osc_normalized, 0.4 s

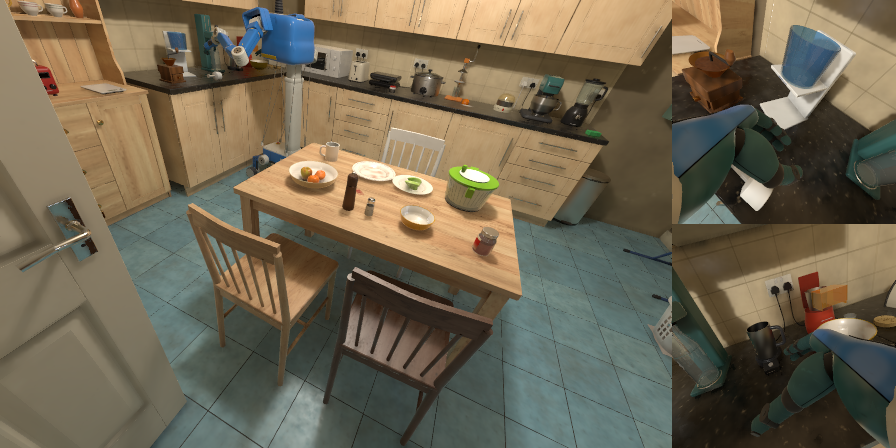R 478 -202 171, 39 73 -56, 88 -47 0, 96, tips 15 -12 123, 21 106 124, 4 106 125. L 460 351 207, 54 -61 -58, -52 -78 34, 36, tips 15 -21 124, 21 -72 126, 4 -72 125. Base. Camera -1747 2121 525, 36 -73 -58, -85 -51 12

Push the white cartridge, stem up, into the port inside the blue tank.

[0.000, 0.000, 0.000, 0.000, 0.000, 0.000, -1.00, 0.000, 0.000, 0.000, 0.000, 0.000, 0.000, 0.000, 0.000, 0.000, -0.124, 0.121, -0.087, -0.250, 0.274, 0.301, 0.25, 0.000, 0.000, 0.000, 0.000, 0.000, 0.000, 0.000, 0.000, 0.000, 0.000, 0.000, 0.000]
